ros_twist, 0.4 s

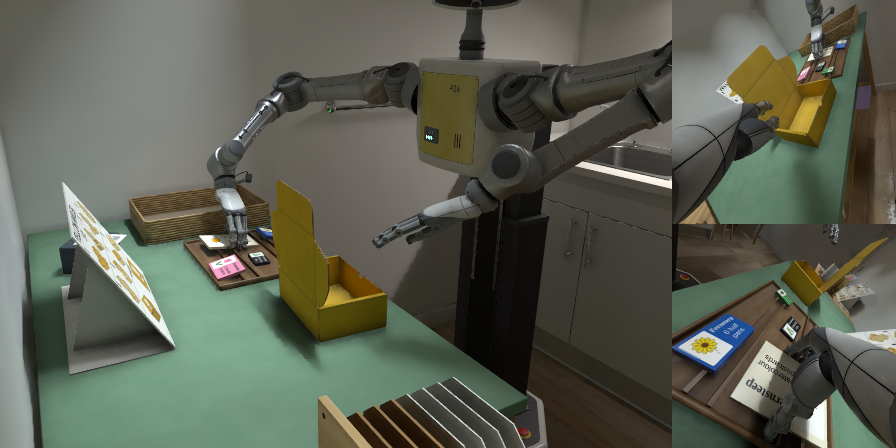R 592 -357 823, 13 0 -99, 1 100 0, 104, tips 9 -9 133, 25 114 134, 6 113 135, -11 113 131. L 422 345 977, 8 -6 -99, -70 70 -10, 40, tips 30 -104 101, 29 -155 105, 5 -166 110, -19 -156 105. Base. Camera 1070 1127 1396, -46 -83 -33, -88 48 0

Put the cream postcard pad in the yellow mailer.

right_twist: {linear: {x: 0.001, y: 0.000, z: 0.000}, angular: {x: 0.00, y: 0.00, z: 0.00}}
right_gripper: {position: 0.089}
right_thumb: {thumb_x: 0.000, thumb_y: 0.025, thumb_z: 0.005}
right_index: {index_x: -0.003, index_y: -0.009, index_z: 0.001}
right_middle: {middle_x: 0.000, middle_y: -0.005, middle_z: 0.002}
right_ring: {ring_x: 0.000, ring_y: -0.009, ring_z: 0.002}
left_twist: {linear: {x: 0.000, y: 0.000, z: 0.000}, angular: {x: 0.00, y: 0.00, z: 0.00}}
left_gripper: {position: 0.040}
left_thumb: {thumb_x: 0.000, thumb_y: 0.000, thumb_z: 0.000}
left_index: {index_x: 0.000, index_y: 0.000, index_z: 0.000}
left_middle: {middle_x: 0.000, middle_y: 0.000, middle_z: 0.000}
left_ring: {ring_x: 0.000, ring_y: 0.000, ring_z: 0.000}
cmd_vel: {linear: {x: 0.000, y: 0.000}, angular: {z: 0.000}}
